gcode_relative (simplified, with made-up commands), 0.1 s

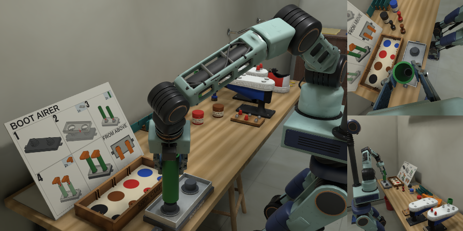R 303 487 159, 26 -43 -86, -86 -51 0, 43. Base. Camera -124 1157 663, 48 -78 -41, -85 -53 0

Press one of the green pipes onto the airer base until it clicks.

G91 G1 X0.1 Y0.0 Z-3.8 A0.0 B0.0 C0.0 S32.8
